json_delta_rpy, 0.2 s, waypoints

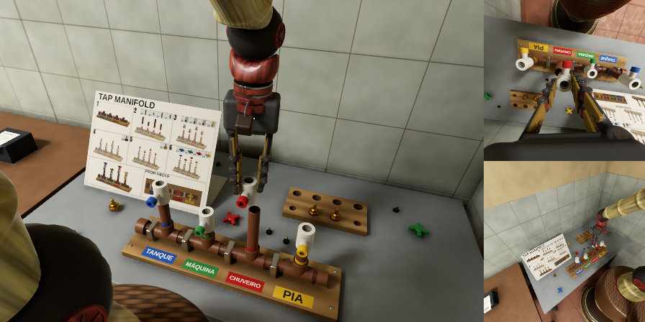R 362 -206 259, 0 1 -100, 17 99 0, 31. Base. Camera -118 -166 638, 82 -4 -57, -4 -100 2

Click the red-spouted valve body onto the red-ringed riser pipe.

{"arm": {"position": {"x": -5.8, "y": -7.3, "z": -4.4}, "grip": 0.00}, "base": {"forward": 0.1, "left": -0.6, "turn_left": 0.0}}
